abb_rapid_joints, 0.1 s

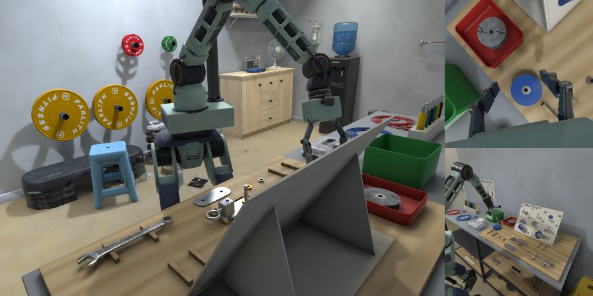R joints -23 38 20 103 -49 34 -98, 518 298 80, 35 -2 -94, -8 -100 -1, 105. Torso joints 343. Base. Camera 1168 -242 424, -89 29 -35, 32 95 -4
MoveAbsJ [-22.8,38.2,19.7,102.9,-49.2,34.1,-98.1], vmax, fine, tool0;
g_MoveTo 105.0;
Set_torso [343.0];
Set_base [0.0,0.0,0.0];

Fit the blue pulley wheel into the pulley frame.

MoveAbsJ [-23.9,36.0,18.9,109.3,-52.3,30.1,-97.0], vmax, fine, tool0;
Set_base [0.1,-0.1,0.0];
